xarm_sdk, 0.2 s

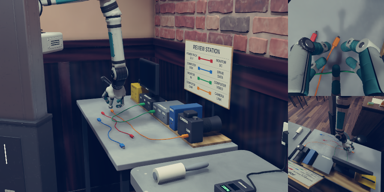R 489 -222 70, 53 34 -78, 31 -93 -19, 42, tips 0 -30 147, 28 -9 146, 17 24 147, -17 23 146, -27 -9 146. Base. Camera -1182 -823 550, 94 24 -24, 25 -97 -1
arm.set_servo_cartesian([489.3, -222.2, 69.7, -166.0, -36.9, 10.0])
arm.set_gripper_position(228)
arm.move_thumb(0.0, -29.5, 146.8)
arm.move_index(27.5, -9.1, 146.5)
arm.move_middle(17.4, 23.6, 146.7)
arm.move_ring(-16.7, 23.3, 146.2)
arm.move_little(-27.5, -8.6, 146.3)
base.move(0.0, 0.0, 0.0)

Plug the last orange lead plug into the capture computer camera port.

arm.set_servo_cartesian([500.2, -214.7, 61.3, -166.1, -36.9, 10.0])
arm.move_index(26.8, -8.8, 146.6)
arm.move_middle(17.1, 23.5, 146.5)
arm.move_ring(-16.8, 23.6, 146.4)
arm.move_little(-27.8, -8.6, 146.4)
